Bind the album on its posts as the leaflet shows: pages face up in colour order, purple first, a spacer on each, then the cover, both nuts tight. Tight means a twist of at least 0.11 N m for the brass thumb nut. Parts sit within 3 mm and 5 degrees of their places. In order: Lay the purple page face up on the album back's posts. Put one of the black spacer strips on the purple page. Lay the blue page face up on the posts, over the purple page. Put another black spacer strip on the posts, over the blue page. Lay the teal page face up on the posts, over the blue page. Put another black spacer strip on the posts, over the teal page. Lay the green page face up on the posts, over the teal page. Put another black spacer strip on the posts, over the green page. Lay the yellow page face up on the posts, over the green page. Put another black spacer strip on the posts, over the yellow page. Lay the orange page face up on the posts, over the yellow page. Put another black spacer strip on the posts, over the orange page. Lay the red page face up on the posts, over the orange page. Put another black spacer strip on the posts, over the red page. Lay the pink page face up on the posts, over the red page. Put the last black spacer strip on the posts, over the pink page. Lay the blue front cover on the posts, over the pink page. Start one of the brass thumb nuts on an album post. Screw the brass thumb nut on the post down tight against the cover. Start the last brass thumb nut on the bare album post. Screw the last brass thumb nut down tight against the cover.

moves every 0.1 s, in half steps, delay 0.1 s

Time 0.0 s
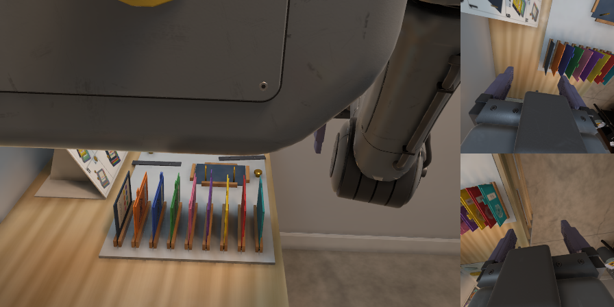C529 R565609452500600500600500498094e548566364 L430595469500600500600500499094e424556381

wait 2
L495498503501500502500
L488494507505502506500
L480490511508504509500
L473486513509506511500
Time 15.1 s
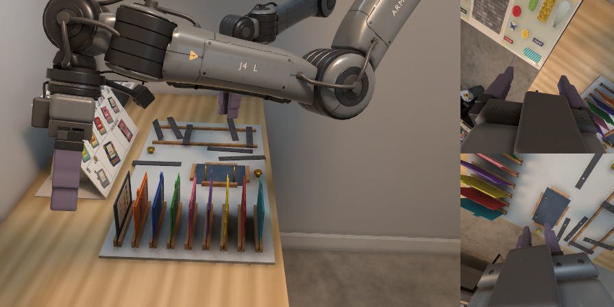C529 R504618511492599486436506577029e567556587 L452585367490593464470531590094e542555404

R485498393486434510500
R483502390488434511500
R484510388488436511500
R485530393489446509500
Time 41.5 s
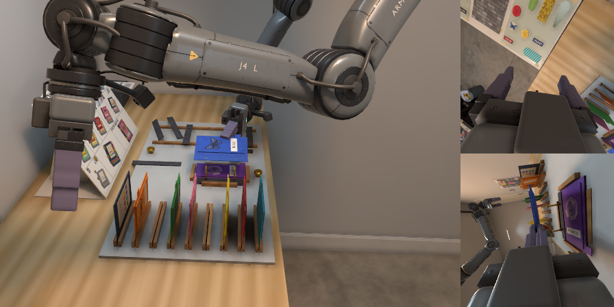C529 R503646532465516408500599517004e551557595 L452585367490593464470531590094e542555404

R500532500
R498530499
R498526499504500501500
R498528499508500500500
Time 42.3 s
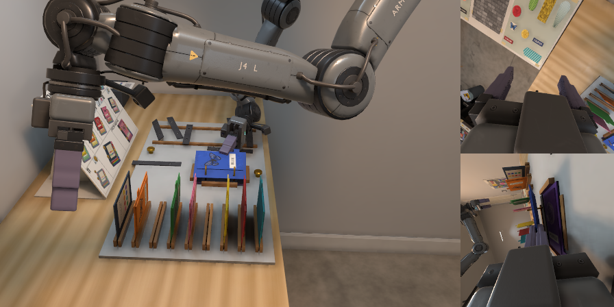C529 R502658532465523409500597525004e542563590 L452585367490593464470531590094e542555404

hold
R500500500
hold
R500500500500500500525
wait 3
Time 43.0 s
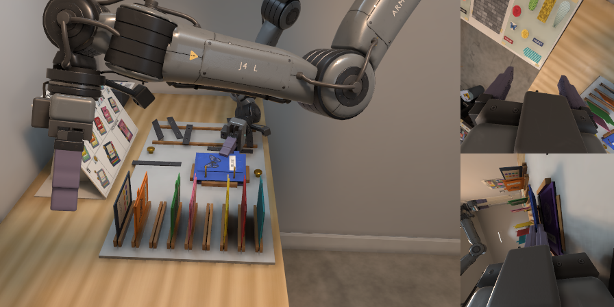C529 R502659531465524410501597526004e542563589 L452585367490593464470531590094e542555404

hold
hold
hold
R500498508
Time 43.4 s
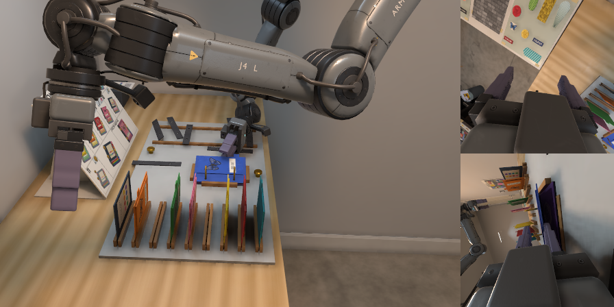C529 R502659531465524410501597526029e542563589 L452585367490593464470531590094e542555404

R501494517502500501500
R505486531503496503500
R510478541509490505500
R514470548519478512500
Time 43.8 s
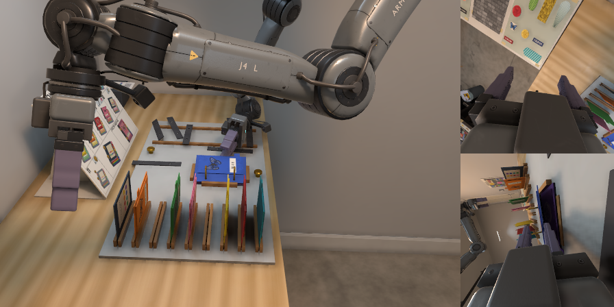C529 R503657536467526409499596528029e543561592 L452585367490593464470531590094e542555404

R526466552530464520500
R532474554540450525500
R532484552548442529500
R532494552549442532500
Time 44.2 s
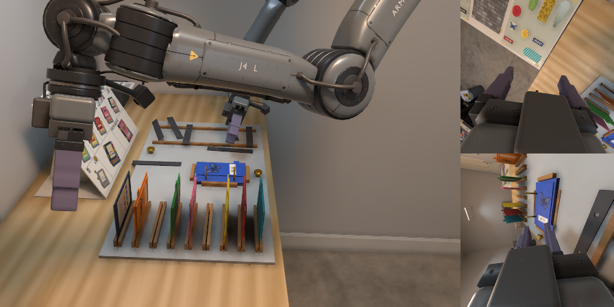C529 R509651548489546412473584547029e547549606 L452585367490593464470531590094e542555404

R532500554549442530500
R529506555548440529500
R525508556549440530500
R526508558549442530500
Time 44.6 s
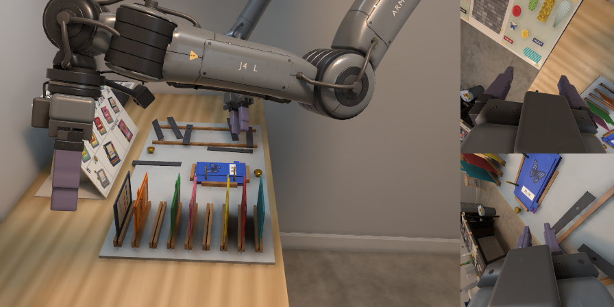C529 R516651559510575435433553551029e543535619 L452585367490593464470531590094e542555404

R526508558549442530500
R524510560549440530500
R519512560549442530500
R518516558544448528500
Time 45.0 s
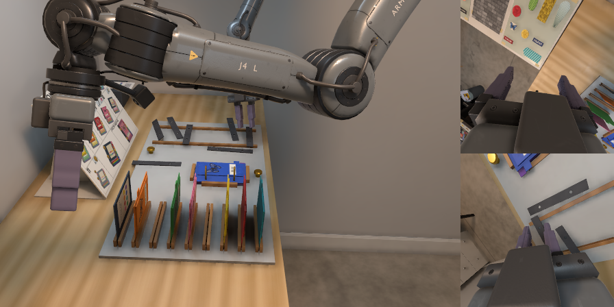C529 R521653572511596473406519527029e540525625 L452585367490593464470531590094e542555404

R518522551537458522500
R512522535525472514500
R507516519514486509500
R501508509
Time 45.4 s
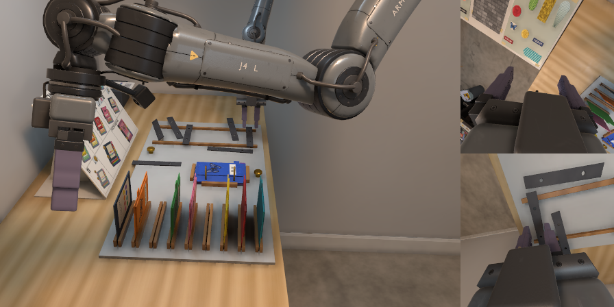C529 R524658582501600500400501502029e542525625 L452585367490593464470531590094e542555404

hold
R500502500500500500500
hold
hold
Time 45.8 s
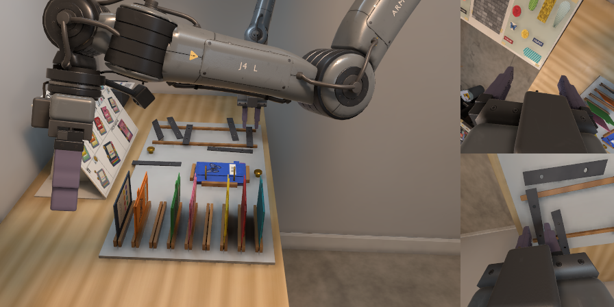C529 R524658582500600500400500501029e542525625 L452585367490593464470531590094e542555404

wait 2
R498512499
R498526499
R500534500
R500536500499500502500
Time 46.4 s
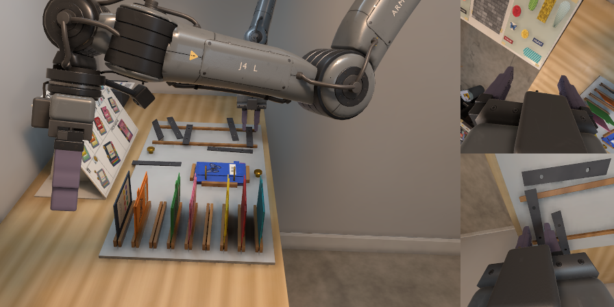C529 R524661582500600500400500501029e542528623 L452585367490593464470531590094e542555404

R500528500
R500516500
R499508502
R502502501
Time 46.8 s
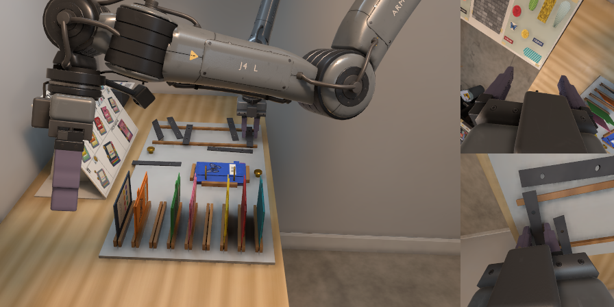C529 R524667582500600500400500501029e544532620 L452585367490593464470531590094e542555404

hold
hold
R500500500500500500471
hold
hold
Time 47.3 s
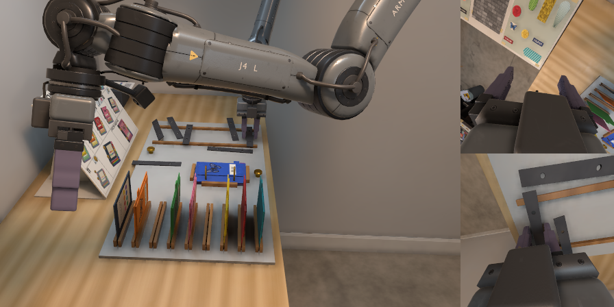C529 R524667582500600500400500501029e544532620 L452585367490593464470531590094e542555404

hold
R500498500
R499482496500502500500
R496464486500508500500
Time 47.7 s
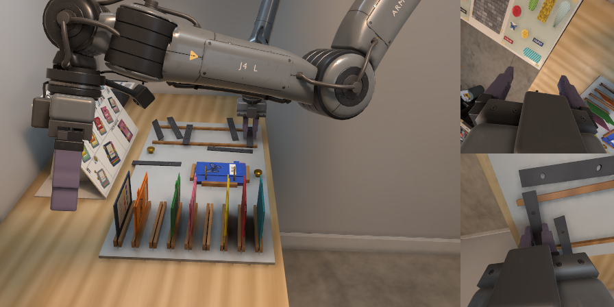C529 R524667582500600500400500501021e544532620 L452585367490593464470531590094e542555404

R486448462500522500500
R478438437500538500500
R471448410500556500500
R466466391500572500500
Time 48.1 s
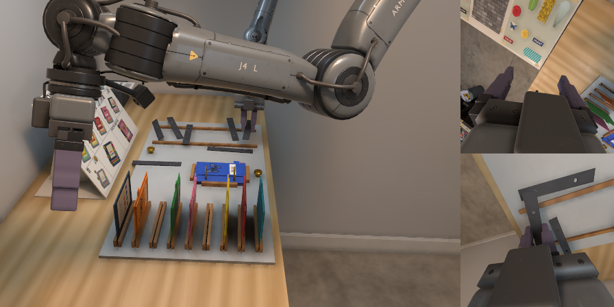C529 R521655572500600500403500523021e548530621 L452585367489593464470531590094e542555404

R462480379500580500500
R460490379500582500500
R460498379500582500500
R462500379500580500500
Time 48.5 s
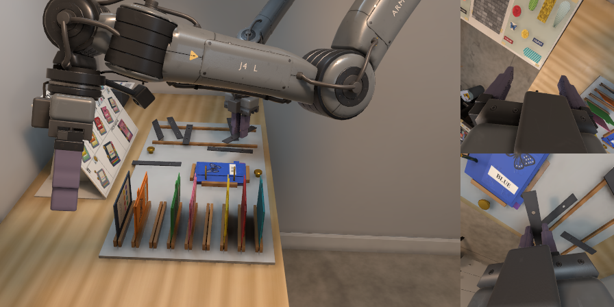C529 R514651550500600500428500569021e558544607 L452585367489593464470531590094e542556404

R462502378500580500500
R462506384500574500500
R466512400499560502500
R475516423499542502500
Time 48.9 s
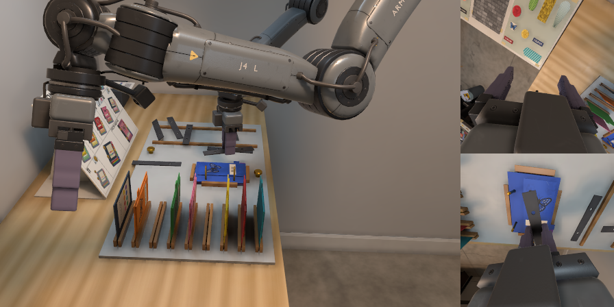C529 R504652520500600500485500599021e558563581 L452585367489593464470531590094e542555404

R487514454500524500500
R494510479500510500500
R497506495
hold
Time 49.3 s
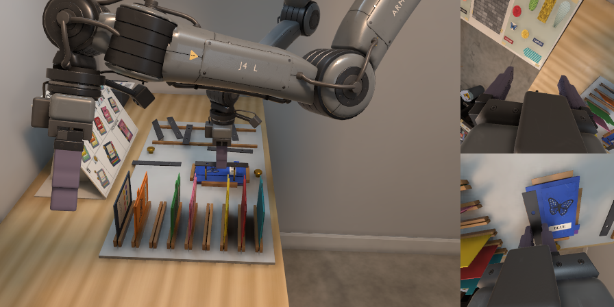C529 R501655512500600500502500600021e555566576 L452585367490593464470531590094e542555404

hold
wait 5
R498500501
R497504503
R498508501
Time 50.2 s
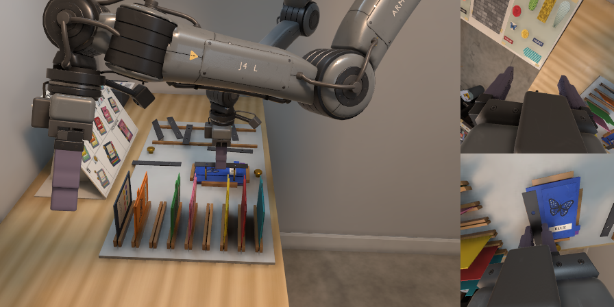C529 R501655512500600500501500600021e555566576 L452585367490593464470531590094e542555404

R498516499
R498526499
R500536500498500499500
R500538500
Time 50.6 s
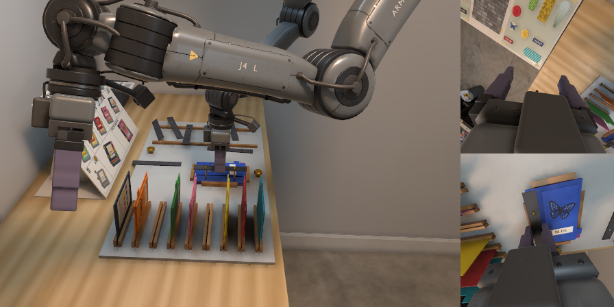C529 R501660512500600500501500600021e554567574 L452585367490593464470531590094e542555404

R500530500
R500518500
R502508501
hold
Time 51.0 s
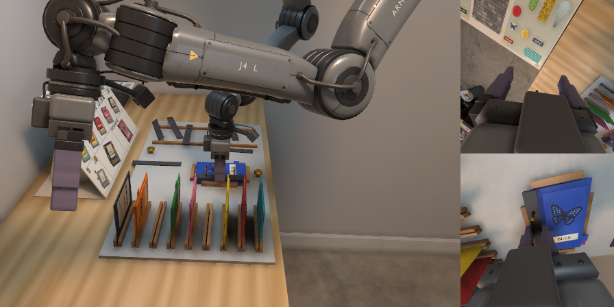C529 R501665512500600500501500600021e554568572 L452585367490593464470531590094e542555404

hold
R500500500500500500510
R500500500500500500508
hold
hold
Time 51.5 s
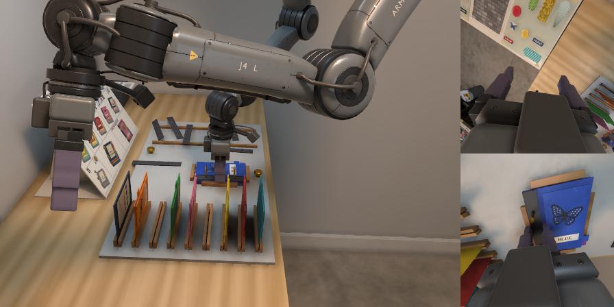C529 R501666512500600500501500600030e554568572 L452585367490593464470531590094e542555404

R500498500
R500482500
R500460500500496500500
R503430497499486502500
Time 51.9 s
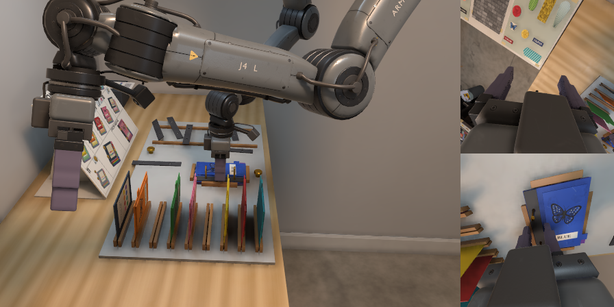C529 R501661512500600500500500600029e555567574 L452585367490593464470531590094e542555404

R507408490496476505500
R517404480493462508500
R524412470491448510500
R531430459489440509500
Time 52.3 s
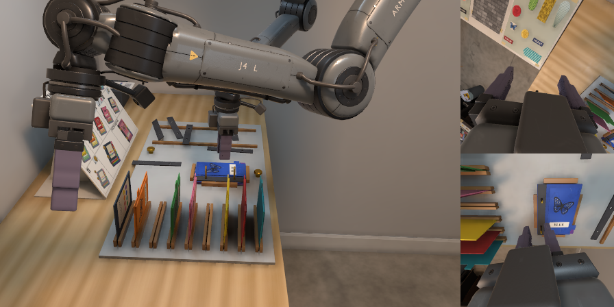C529 R504641508495600494473504596029e552563586 L452585367490593464470531590094e542555404

R536452452489436509500
R539472447488434511500
R539484447488434511500e418500521
R542494446488436511500e420504507
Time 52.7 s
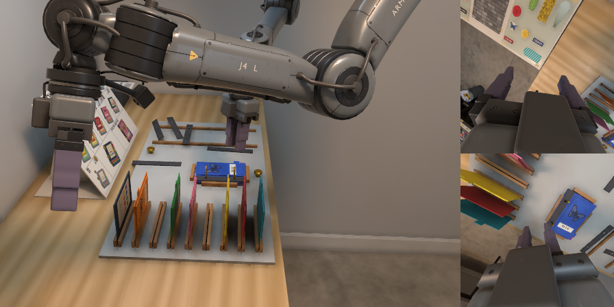C529 R512634497492598483430507571029e538562593 L452585367490593464470531590094e542555404

R542498444488436511500
R547500441488434511500
R545500441488436511500
R542504438489442509500
